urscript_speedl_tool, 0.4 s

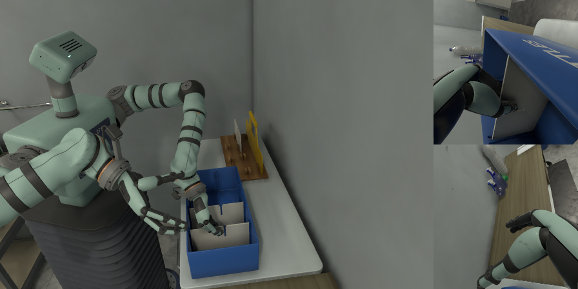R -91 349 400, 93 28 23, 7 49 -87, 81, tips 13 -10 103, 18 89 104, 3 90 105. L -41 636 584, 56 83 -3, -4 7 100, 0, tips 12 -34 105, 17 -45 106, 4 -46 105. Base. Camera 715, -4 51 86, 100 7 0

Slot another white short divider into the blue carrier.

speedl(in_tool([0.000, 0.000, 0.000, 0.00, 0.00, 0.00]), a=5) # right
rq_move(0) # right
set_thumb([0.000, 0.000, 0.000]) # right
set_index([0.000, 0.000, 0.000]) # right
set_middle([0.000, 0.000, 0.000]) # right
speedl(in_tool([-0.034, -0.001, -0.050, 0.00, 0.00, 0.00]), a=5) # left
rq_move(241) # left
set_thumb([-0.006, 0.028, 0.008]) # left
set_index([-0.001, -0.024, 0.007]) # left
set_middle([0.000, -0.013, 0.003]) # left
set_base([0.000, 0.000, 0.000])
